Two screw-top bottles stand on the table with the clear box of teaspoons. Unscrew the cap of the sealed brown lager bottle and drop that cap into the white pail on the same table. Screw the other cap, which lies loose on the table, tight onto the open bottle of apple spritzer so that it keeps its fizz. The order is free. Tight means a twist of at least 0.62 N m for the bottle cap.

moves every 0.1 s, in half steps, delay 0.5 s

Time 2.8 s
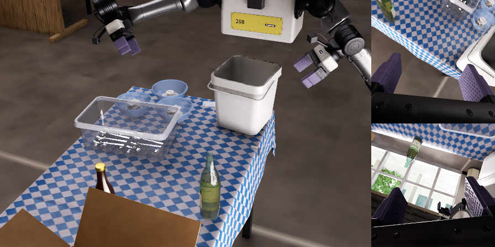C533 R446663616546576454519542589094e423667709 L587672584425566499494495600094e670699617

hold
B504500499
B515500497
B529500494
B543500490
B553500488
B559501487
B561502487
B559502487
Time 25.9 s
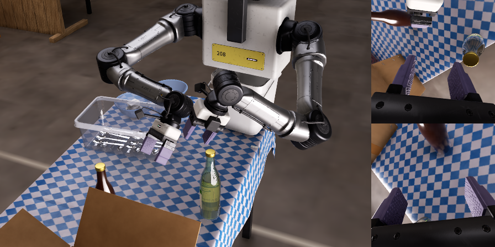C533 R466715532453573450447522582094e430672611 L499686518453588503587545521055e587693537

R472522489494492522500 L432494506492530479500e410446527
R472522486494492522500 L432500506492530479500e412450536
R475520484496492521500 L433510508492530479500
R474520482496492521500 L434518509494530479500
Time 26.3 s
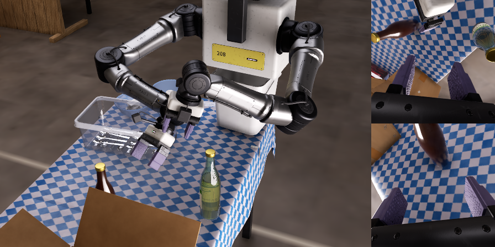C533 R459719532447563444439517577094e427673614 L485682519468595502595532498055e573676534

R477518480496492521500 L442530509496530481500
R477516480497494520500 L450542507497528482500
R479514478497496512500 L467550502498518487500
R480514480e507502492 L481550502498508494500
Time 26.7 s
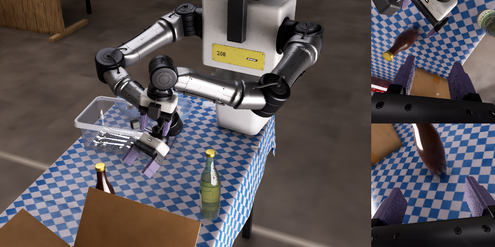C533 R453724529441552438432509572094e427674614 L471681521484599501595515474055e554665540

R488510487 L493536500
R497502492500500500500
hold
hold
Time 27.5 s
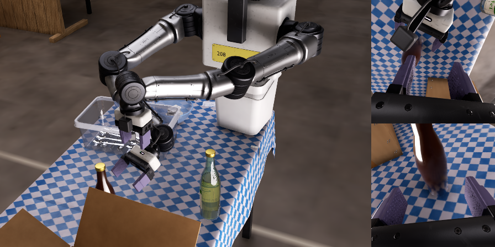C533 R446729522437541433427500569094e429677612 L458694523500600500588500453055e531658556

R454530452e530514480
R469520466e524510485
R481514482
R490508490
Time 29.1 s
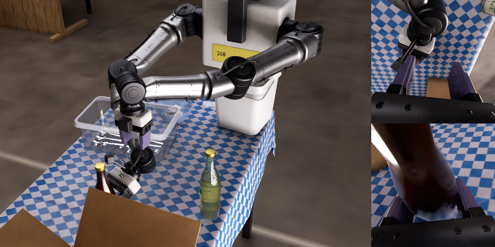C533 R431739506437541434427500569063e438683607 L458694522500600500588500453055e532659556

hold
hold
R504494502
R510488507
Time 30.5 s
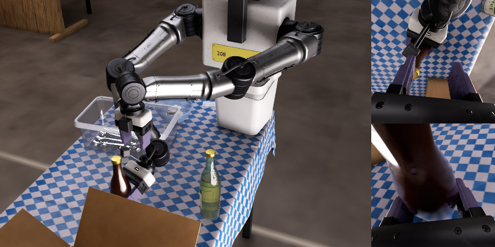C533 R444738514437541434427500569063e436682608 L458694523500600500588500453055e532659556

R508502501
R502498499
hold
hold
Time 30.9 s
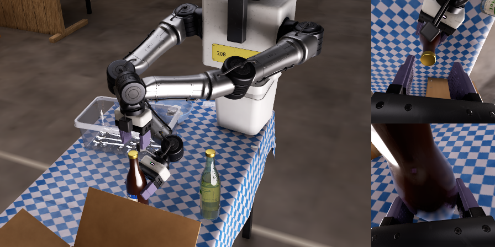C533 R454738520437541434427500569063e436683608 L458694523500600500588500453055e532659556

L500516500
L501534502
L501544502
L500544500500500500489
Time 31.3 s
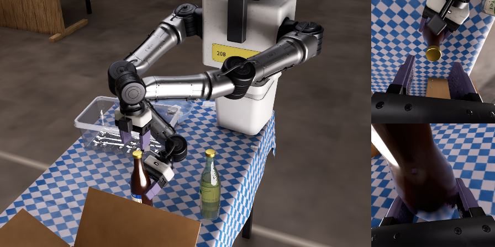C533 R456739521437541434427500569063e438684607 L458694523500600500588500453055e532659556

L499538498
L500526500
L500514500
L499508498
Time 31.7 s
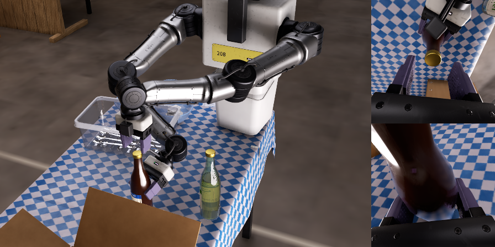C533 R456739521437541433427500569063e437684607 L458699523500600500588500453055e532661555

hold
hold
L500500500500500500460
L500500500500500500460
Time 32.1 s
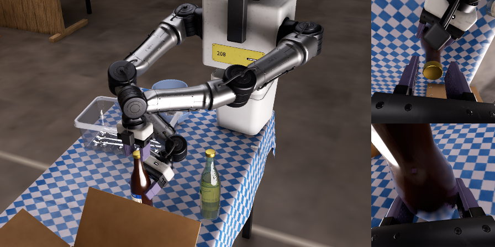C533 R456739521437541433427500569063e437684607 L458706523500600500588500453044e533665555

L500500500500500500460
L499498498500500500462
hold
hold
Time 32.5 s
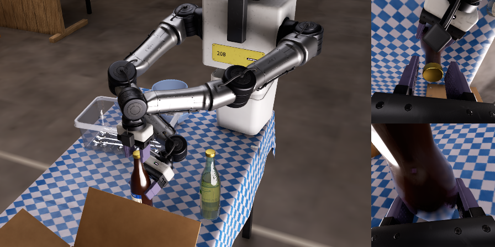C533 R456739521437541433427500569063e437684607 L458706523500600500588500453044e533666556

hold
hold
hold
hold
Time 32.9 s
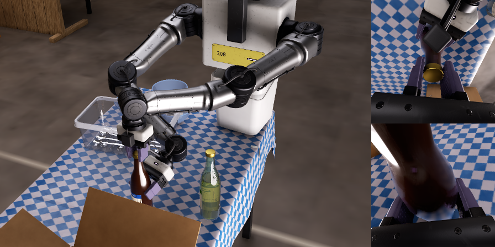C533 R456739521437541434427500569063e437684607 L458707523500600500588500453028e533666555

hold
hold
hold
hold
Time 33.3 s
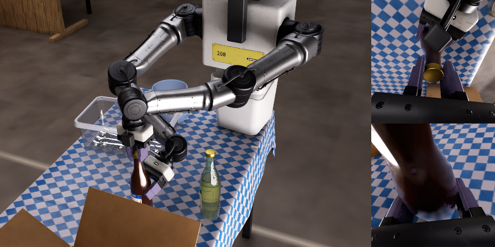C533 R456739521437541434427500569063e438684607 L458707523500600500588500453028e533666556

L499496498500482500500
L499496498500462500500
L499496498500434500500
L499496498500412500500
L500496497500398500500
L500496497500396500500
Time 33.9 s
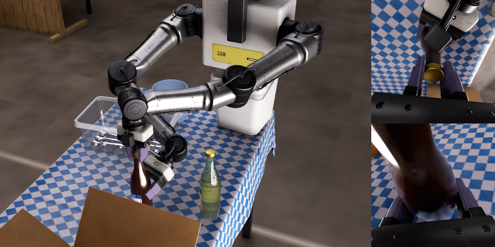C533 R456739521437541434427500568063e437684607 L458707523500600500589500454027e533666556

L500496497499396498500e499508506
L499496498499398498500
L499496498500398500500
L499496498498398501500
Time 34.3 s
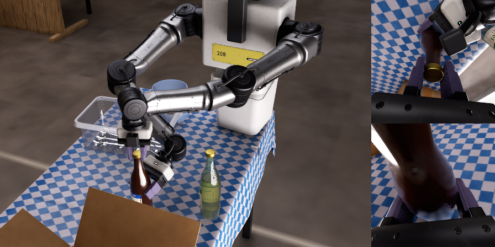C533 R456739521438541433426500567063e437683608 L458706523500600501600500501027e532666556

L500494497499398498500
L500494497499398498500
L499494498500398500500
L500496500500398500500
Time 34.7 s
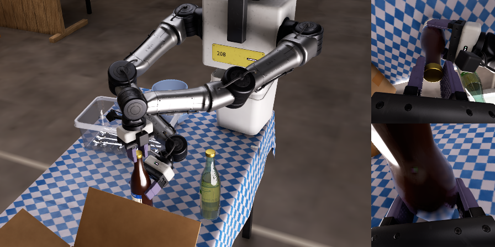C533 R456739521437541434427500569063e438684607 L458706523500600501571500570027e532667557

L502496499499398498500
L502494499499398498500e496508505
L499494498500398500500
L499496498500398500500
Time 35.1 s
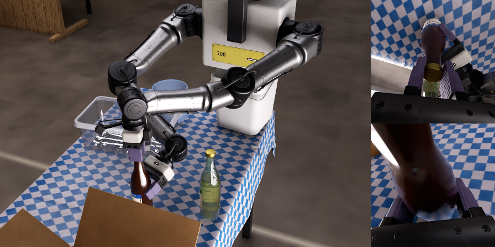C533 R456739521437541434427500569063e438684607 L458706523500600500504500600027e532667557

L499496498500398500500
L500494500500398500500
L500494500499398498500
L499496498500398500500
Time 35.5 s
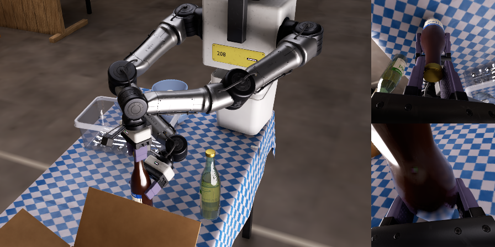C533 R457739521437541433427500569063e438684607 L458706523500600500434500575027e532669557

L499496498500398500500
L499494498500398500500e500492497
L500494500500398500500
L499494498500398500500
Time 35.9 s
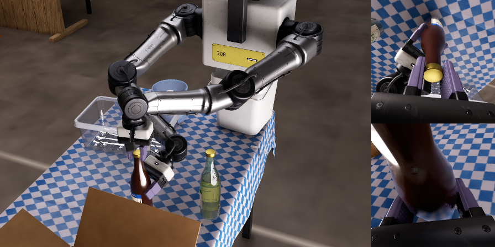C533 R456739521437540434427500569063e437684607 L458706523500600500402499519027e531670558

L499496498500396500500
L499494498500404500500
L499492498500440500500
L500494500
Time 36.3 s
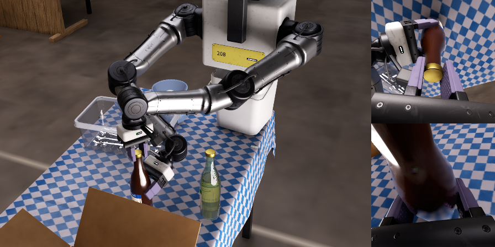C533 R456739521437541434427500569063e437684607 L458706523500600500421500439027e531670558

L500496500500496500500
hold
hold
hold
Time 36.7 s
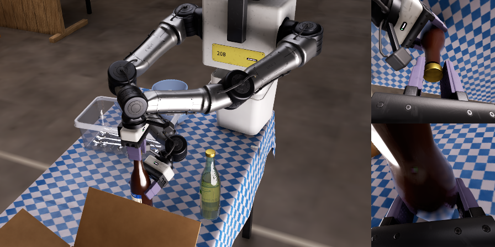C533 R456739521437541434427500569063e437684607 L458705523500600500474500404027e531670558

hold
L500486500500506503500
L502474503496514505500
L508462514493524510500
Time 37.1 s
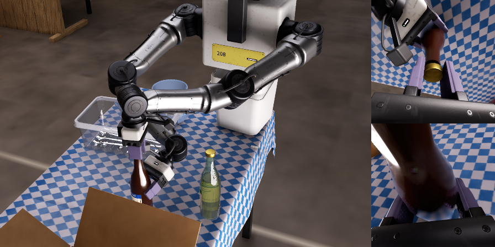C533 R456739521437541434427500569063e437684607 L458704523500600500483500401027e531670558

R499496498 L518460527491530514500
R495490496 L525466539491534514500
R490486493 L529476546490534513500
R476486485 L530484550488534511500e556528468
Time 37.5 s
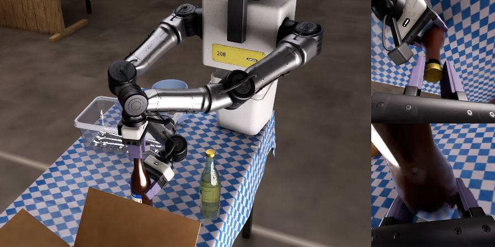C533 R456739521437541434427500569063e437684607 L458702523498600499481499402027e531670558

R463490478 L531488552487536510500e556516468
R453492471 L531492552489536508500e553504467
R446494468 L530494553490536507500e548504474
R443496468 L530496553490536507500e543502477
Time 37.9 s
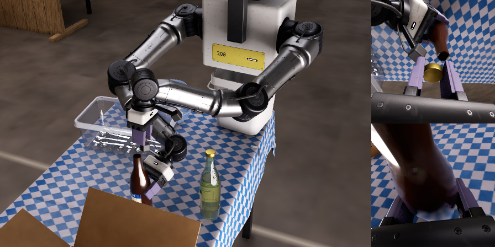C533 R456738521437541434427500569063e437684608 L462695529488599493460489409027e541677551

R443496468 L531498554489536506500e545494476
R450500470 L531500554489536506500e540496480
R458500474 L533498553489538506500e532500486
R471502482 L531500554491538504500
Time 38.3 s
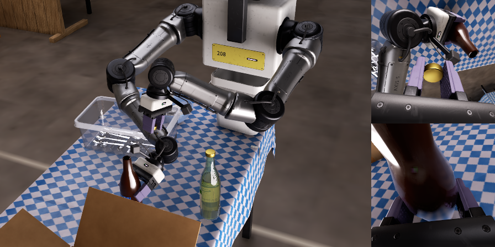C533 R447737516437541434427500569063e436682608 L469692540478597488439477424027e552681544

R482506489500500500531 L531500554491538502500
R491504494 L531502554493538500500
R496500498 L531502554493538500500
L531502554494538499500
